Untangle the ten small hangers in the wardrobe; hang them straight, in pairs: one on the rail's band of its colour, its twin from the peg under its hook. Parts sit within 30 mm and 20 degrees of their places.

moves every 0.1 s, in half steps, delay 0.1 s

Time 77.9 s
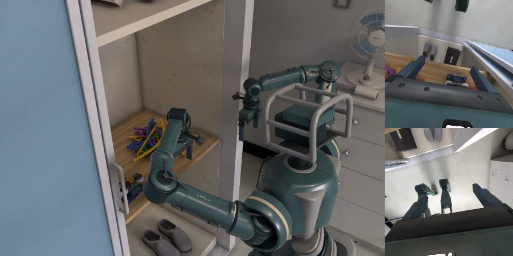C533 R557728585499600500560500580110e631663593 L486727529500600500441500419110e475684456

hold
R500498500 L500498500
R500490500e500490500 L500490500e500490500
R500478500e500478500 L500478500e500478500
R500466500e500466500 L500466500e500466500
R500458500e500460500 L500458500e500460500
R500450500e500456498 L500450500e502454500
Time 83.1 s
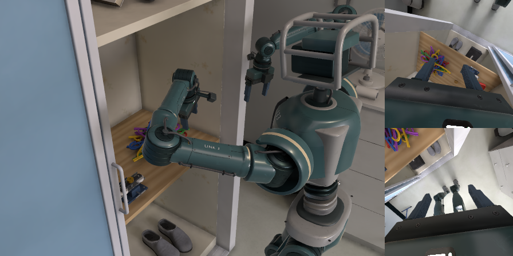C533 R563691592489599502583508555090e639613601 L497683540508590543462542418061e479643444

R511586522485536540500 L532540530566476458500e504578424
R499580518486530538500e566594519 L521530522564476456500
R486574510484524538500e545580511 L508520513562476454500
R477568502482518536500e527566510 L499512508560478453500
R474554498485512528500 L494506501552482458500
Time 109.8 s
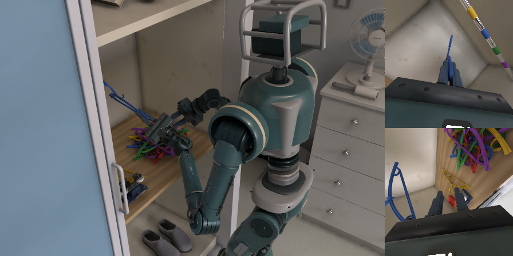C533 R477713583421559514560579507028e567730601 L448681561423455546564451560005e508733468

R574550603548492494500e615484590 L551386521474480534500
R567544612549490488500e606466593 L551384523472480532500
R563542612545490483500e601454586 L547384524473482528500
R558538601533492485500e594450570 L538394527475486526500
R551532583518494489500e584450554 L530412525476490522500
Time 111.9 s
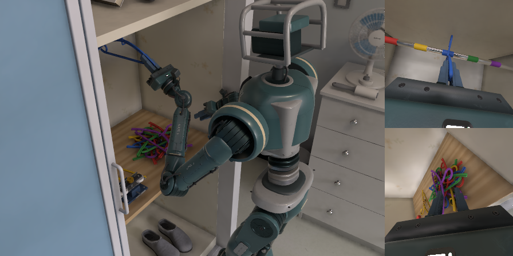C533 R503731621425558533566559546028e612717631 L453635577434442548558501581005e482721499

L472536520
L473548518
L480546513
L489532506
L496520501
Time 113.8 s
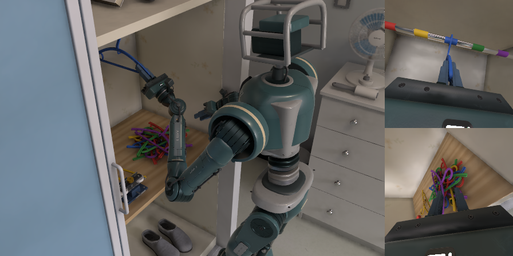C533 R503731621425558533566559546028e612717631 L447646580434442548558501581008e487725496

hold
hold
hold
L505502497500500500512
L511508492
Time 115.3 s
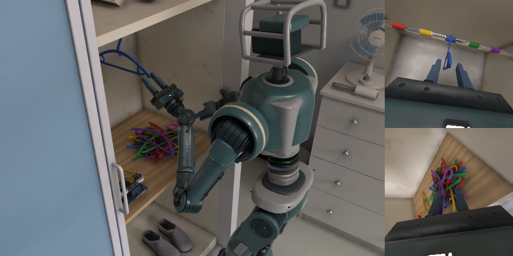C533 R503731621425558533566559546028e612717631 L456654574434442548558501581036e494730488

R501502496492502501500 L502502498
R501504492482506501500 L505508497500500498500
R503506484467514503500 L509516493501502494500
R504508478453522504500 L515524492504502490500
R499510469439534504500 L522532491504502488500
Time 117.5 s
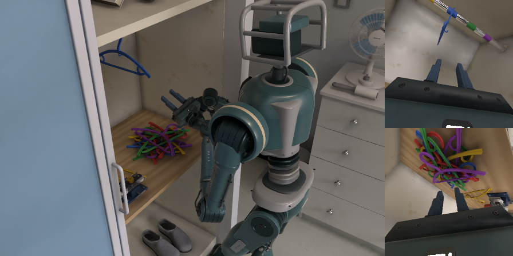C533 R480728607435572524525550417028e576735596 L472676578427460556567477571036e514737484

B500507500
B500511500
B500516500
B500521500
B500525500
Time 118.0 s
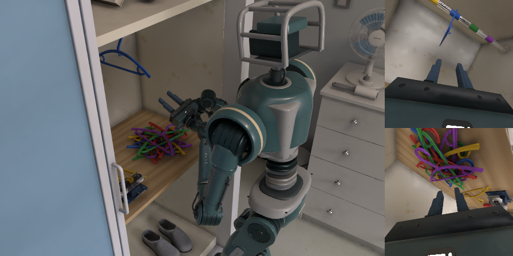C533 R478728602435572524526550417028e574735592 L470676574427460556567477571036e511737480

B500528501
B501531501
B501534500
B501537500
B500538500
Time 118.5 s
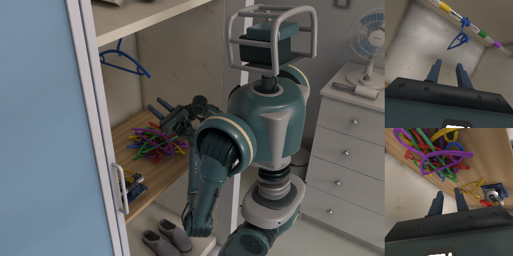C533 R468728589435572523526550417028e565735580 L460676561427460556567477571036e502737468

B500539501
B500539500
B501539500
B501538500
B501536501
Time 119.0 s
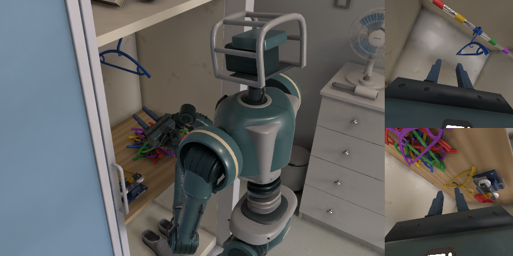C533 R456728573435572524526550417028e553735564 L448676544427460555567477571036e491737452

B500534501
B500532500
B501529500
B501525500
B500521500
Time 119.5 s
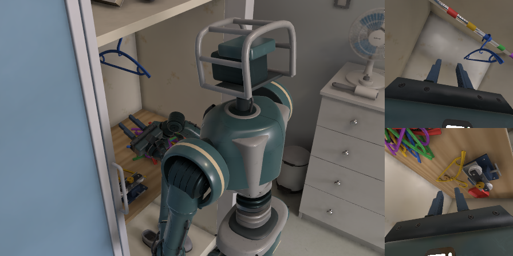C533 R446728559435572523526550417028e543735550 L438676530427460555567477571036e481737437

B500517500
B500513500
B500508500
hold
hold
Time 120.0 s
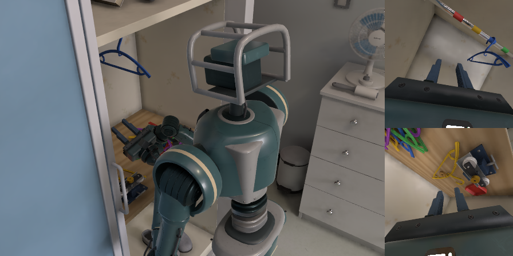C533 R442728553435572523526550417028e538735543 L434676524427460555567477571036e476737431

hold
hold
hold
R497504504504492499500
R492508509509482495500
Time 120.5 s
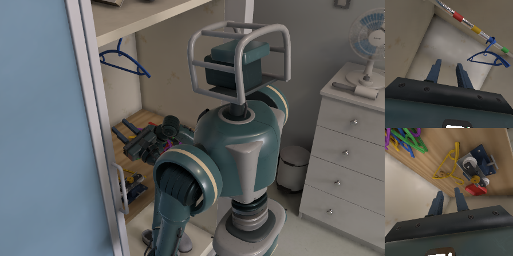C533 R442728553435572523526550418028e538735543 L434676524427460555567477571036e476737431

R485516516516464488500
R482522521521448481500
R477530527528432478500e489468581
R475534528531422475500e484458587
R475538530531418473500e475450579
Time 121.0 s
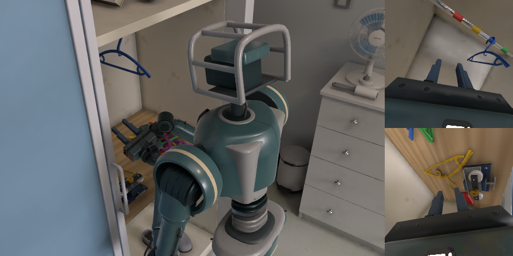C533 R438734558439578510564557448028e537731555 L434676524427460555567477571036e476737431

R477538531529418472500e467448567
R479540529529418472500
R479540527527416472500
R477540527525416472500
R477542527523416471500
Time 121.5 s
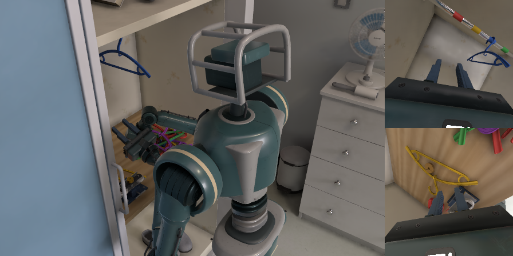C533 R432745566460592495589540522028e528717572 L434676524427460555567477571036e476737431

R478546525523416471500
R480546523523416473500
R480542521520424475500
R483538517516438476500
R488528512513456484500
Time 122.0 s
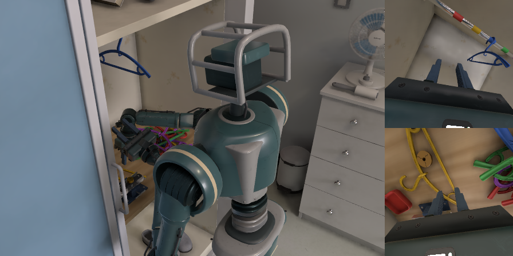C533 R426756572490599496557509582028e509703571 L434676524427460555566477571036e476737431

R495516507508474491500
R497508504505488497500
R500504502502496498500
hold
hold
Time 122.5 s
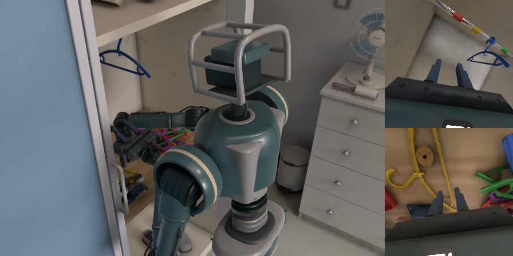C533 R425760574497600500542501591028e502698566 L434676524427460555567477571036e476737431

R500508502500498500500
R498518502
R494534501502496498500
R491544503502494498500
R493542503502496498500
R496532501
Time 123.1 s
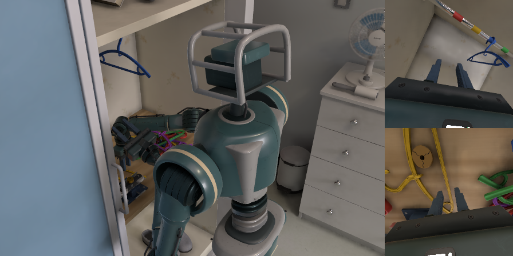C533 R424766574498600501540500592028e498697562 L434676524427460555567477571036e476737431

R498522500
R500514500
R500516500500500500472
hold
hold
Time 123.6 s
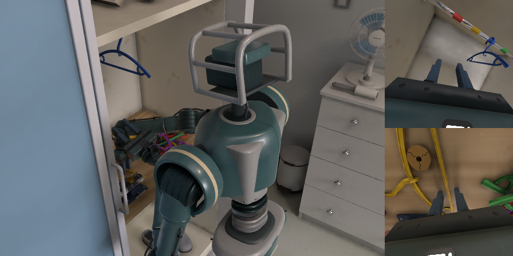C533 R423769575498600502539498592024e495695558 L435676524427460555567477571036e476737431

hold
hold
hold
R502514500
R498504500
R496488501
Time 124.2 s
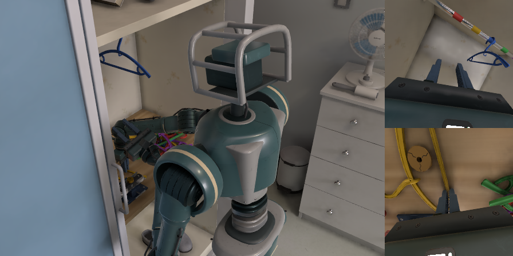C533 R423769575498600502539498592005e495695558 L435676524427460555567477571036e476737431

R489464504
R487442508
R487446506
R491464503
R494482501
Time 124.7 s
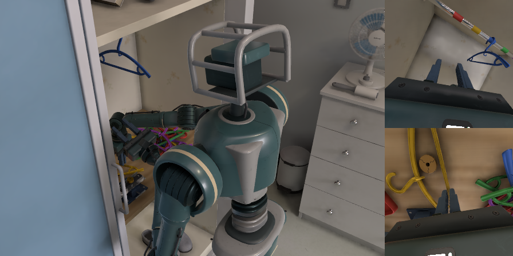C533 R421760576498600502539499592006e494692560 L434676524427460555567477571036e476737431

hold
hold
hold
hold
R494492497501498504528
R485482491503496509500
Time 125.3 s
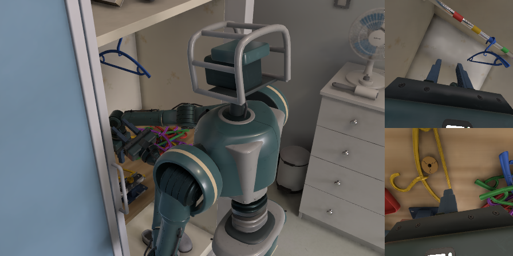C533 R420758576498600502539499592000e494691560 L434676524427460555567477571036e476737431

R473476479503488517500
R465478464506480525500
R474504451506474525500
R488530447505474519500
R499536459502482511500
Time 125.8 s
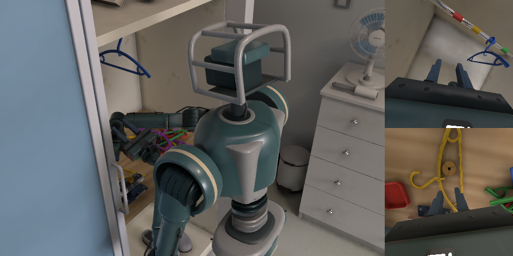C533 R414755567480598504524501597028e499697564 L434676524427460555567477571036e476737431

R502524476501490504500
R502514488
R501506494500498500500
hold
hold
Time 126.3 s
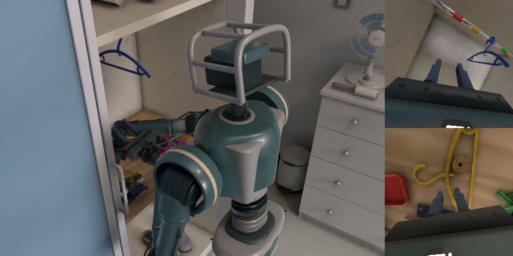C533 R414760562477597504517500598028e502702563 L434676524427460555567477571036e476737431

R498508500
R496516497500498500500
R495530495
R497538495500498498500
R497538495
R498530498
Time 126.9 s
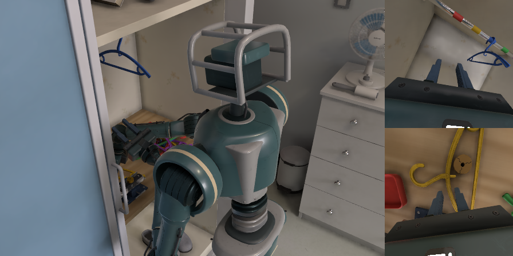C533 R413766562478597503516500599028e500702560 L434676524427460555567477571036e476737431

R500522500
R500514502
R500514502498500500472
hold
hold
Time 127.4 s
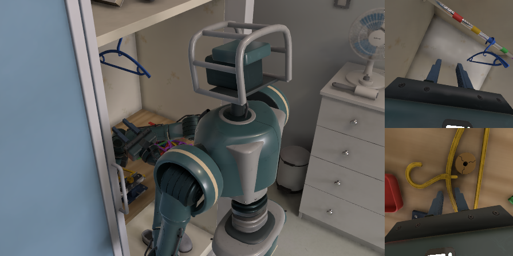C533 R413769562478597504516500599028e499702557 L435676524427460555567477571036e476737431

hold
hold
hold
R499508494
R497498493
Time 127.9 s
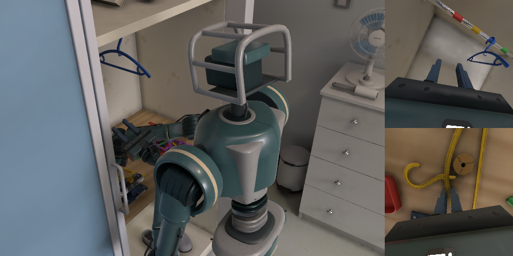C533 R413769563478597504516499599011e499702557 L435676524427460555567477571036e476737431

R495478495
R494452501
R491442505
R493456505
R496474501
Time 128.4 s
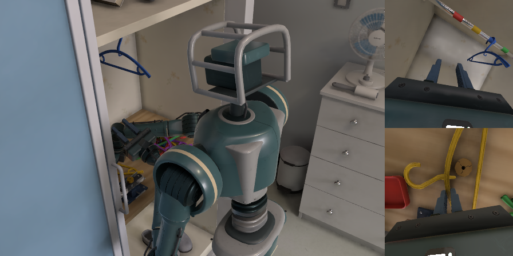C533 R411761562478597503516501599011e499700559 L434676524427460555567477571036e476737431

hold
hold
hold
R501488496502498498500 L500502500500498502500
R502474490503494496500 L500506498501498506500
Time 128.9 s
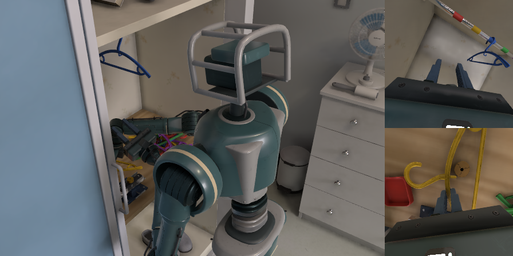C533 R411758562478597503516501599011e498699560 L434676524427460555567477571036e476737431

R502454476503492494500 L501514492503498509500
R501440456503492494500 L504520487505498509500
R496430428500498498500e485480493 L511526482509502508500
R492428412498502500500 L517532481512508502500
R494436412496504499500 L521532481515512496500
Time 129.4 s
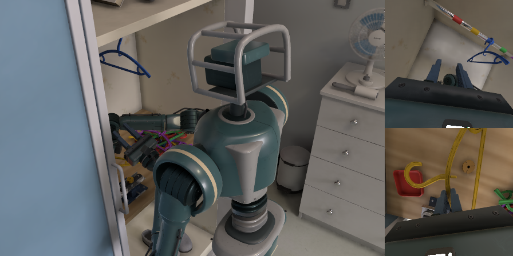C533 R411746553481598504511498599011e496696560 L435680522429453553567479571036e476737426

R496446424496504499500 L525526486513512492500
R498464449 L522516491511510492500
R501478470 L515510496507506493500
R500490486 L508506499
R499494494
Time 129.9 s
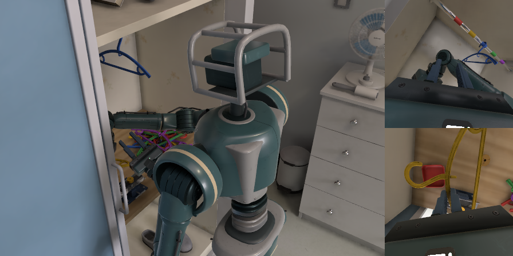C533 R410734537481598503514500599011e493693555 L441686519432452555572468562036e477736418

L500500500500502500500
hold
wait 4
L500500502
hold
hold
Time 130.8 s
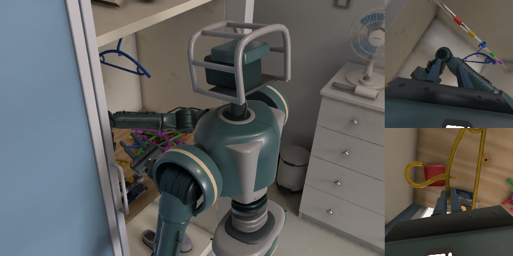C533 R410733536481598502514500599011e492692555 L441686519432452555572468561036e477736418

hold
B500499500
B500496500
B500491500
B500486500
B500481500
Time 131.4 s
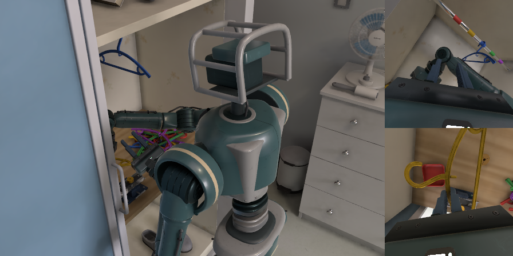C533 R411733538481598503514500599011e493692556 L442686521432452555572467561036e478736420

B500477500
B499474500
B499470500
B499467500
B500465500
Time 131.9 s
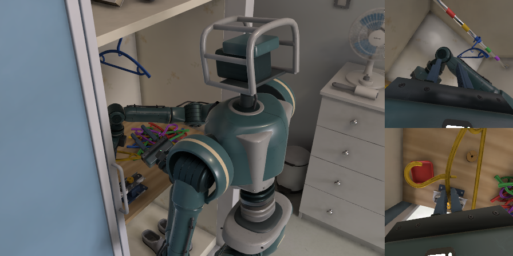C533 R419733548481598502514500599011e500692566 L450686531432452555572468561036e485736429

B500463499
B500462499
B499461500
B499461500
B499461500
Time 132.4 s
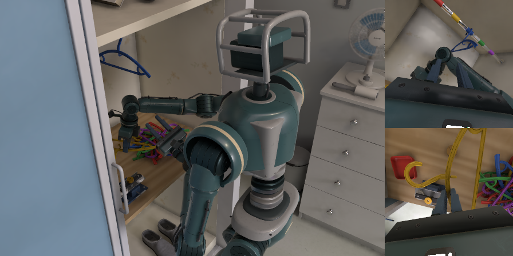C533 R430733565481598502514500599011e512692582 L462686548432452555573468561036e496736445

B500462500
B500464500
B500466500
B499469500
B499473500
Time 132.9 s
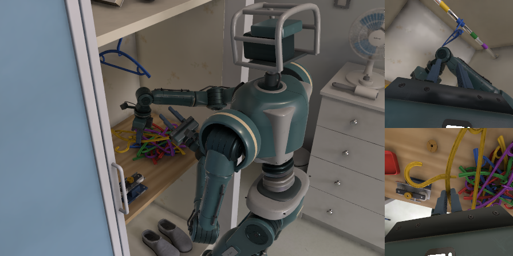C533 R441733580481598502514500599011e523692597 L473686563432452555573468561036e507736461

B500477500
B500481500
L498502500 B500485500
B500489499
hold
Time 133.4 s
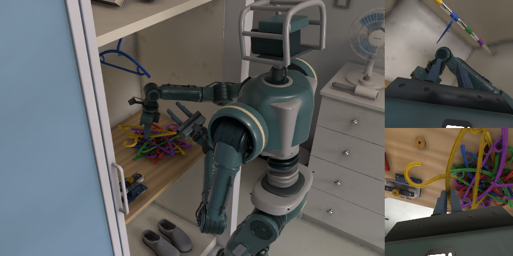C533 R448733589481598502514500599011e530692607 L479686572432452555573468561036e514736470

hold
hold
hold
hold
hold
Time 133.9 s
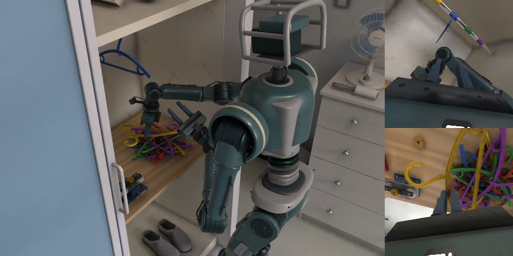C533 R448733589481598502514500599011e530692608 L479686572432452555573468561036e515736471

hold
R494496501493506503500 L494506497499504496500
R486492502487514506500 L487516494500508490500
R473488502474526510500 L476536484500512478500
R462480498462540512500 L468558472500514464500
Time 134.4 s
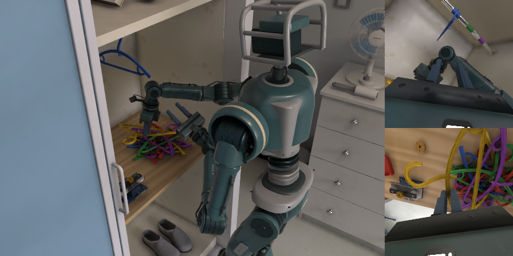C533 R446732590478598497521507598011e531692608 L477688572432455558573464558036e514736470

R457468493453556515500 L460586461507510444500
R456458483451568514500 L457606454514504429500
R466454474460568512500 L458606459519494432500
R475452467470562507500 L463590468521488447500
R486464471481544503500 L473564481516488466500
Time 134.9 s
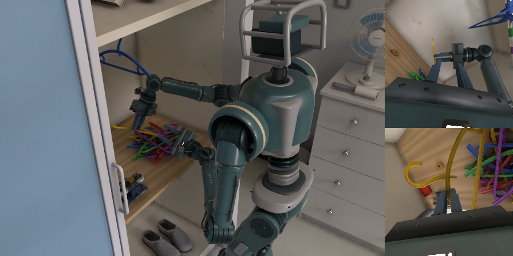C533 R436722586459588478562545565011e531695607 L467711562420487558547427549036e519733458

R493476483489528502500 L483536491509494481500
R497490493496514501500 L492516499
R499496496 L498506500503498496500
L500502500
hold
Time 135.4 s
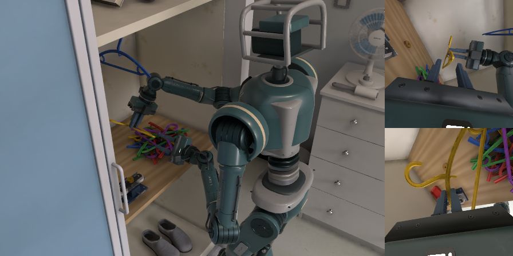C533 R435718582453586479571550549011e531696604 L464718560416494554535418545036e523733458

hold
hold
L493494503496502499500
L484490510492502497500
L469486517492504497500
L455486525492504497500
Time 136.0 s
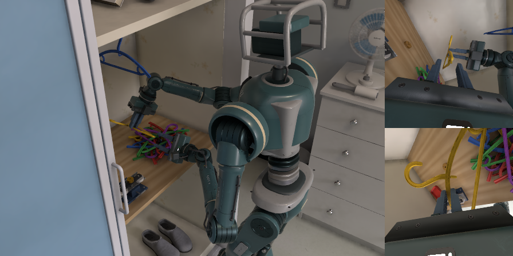C533 R435718582454586479571550549011e531696604 L462717562416497555534419548036e521734459

L453492527
L459496528
L472500520
L482500511500500500464
hold
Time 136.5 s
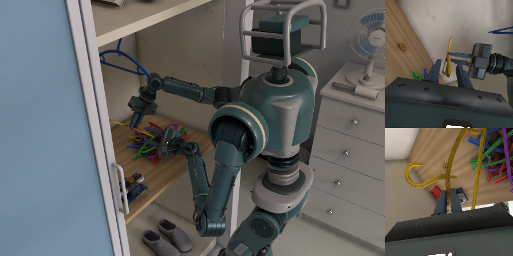C533 R435718582454586479571550549011e531696604 L452715568417499556534420549036e513734466

L498500502
hold
hold
hold
L500500500
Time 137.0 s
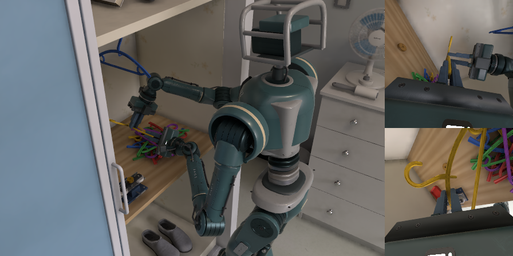C533 R435718582454586479571550549011e531696604 L451715568417499556534420549006e512734467

hold
R500498500500502500510
hold
hold
hold
R500500500500500500508
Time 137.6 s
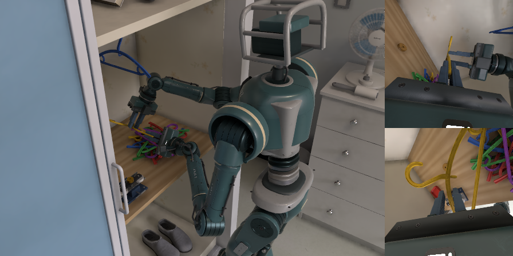C533 R435718582453586480572550549021e531696604 L451715568417500556534420549005e512734467

R502496502
R505490505
R511478510
R516470513 L499496496498498502500
R519470521503498496500 L488486486494492511500
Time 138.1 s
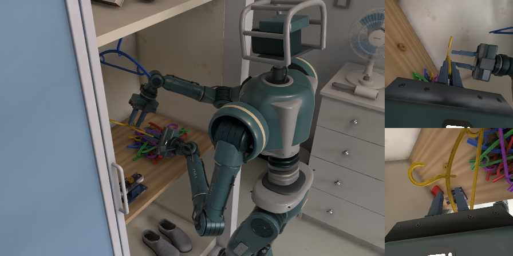C533 R436715583453586480571550549029e531696605 L451715568417500556534420550005e512734467

R520478528506496491500 L478474474492482523500e496500501
R515498533510496487500 L471454465488474537500
R511524534515496484500 L472434461483468544500
R510546536521494483500 L480412464480468547500
R512556536525492484500 L489394470480472547500
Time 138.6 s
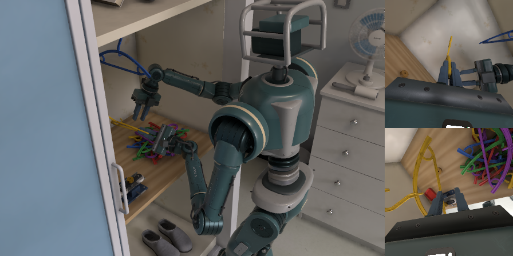C533 R440714591463592486574538555029e531692608 L445704560410481539542437565005e510734468

R516564539529490486500 L500380474480478545500
R516568537531490487500 L508370475479484541500
R518572535529492486500 L513368472479488539500
R519570532529492486500e506508501 L511368469480494537500e442472484
R519570534527492486500 L505370468480498535500e429460474
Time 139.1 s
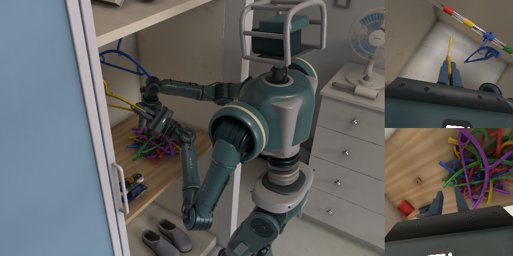C533 R444731601475597508573513567029e531693608 L446672553417453531548468582005e502732471

R518568535523494484500 L501372470479502531500e423448465
R517564531519496481500 L496386473479506527500e424438457
R516554527515498482500 L495404479480508521500e431430452
R511538520510498486500 L494436487486508514500e450442459
R506522513506500491500 L495460493490508509500e470460471
